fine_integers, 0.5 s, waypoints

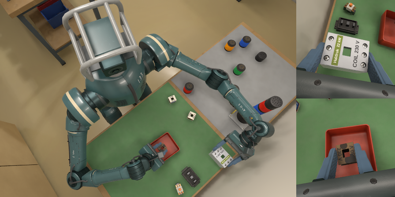R 401 -43 77, 1 69 -72, 100 0 1, 33. L 599 135 142, 0 -72 -70, -100 0 -1, 76. Base. Camera 409 -117 1006, -25 19 -95, 64 77 -2
40105,-4326,7735,-17733,-17792,-7244,3293,59889,13535,14217,17454,-17562,7487,7580,0,0,0

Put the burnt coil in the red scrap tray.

40279,-4279,3679,-17807,-17730,-7166,0,59953,13477,14266,17448,-17549,7490,6583,-9,-42,10
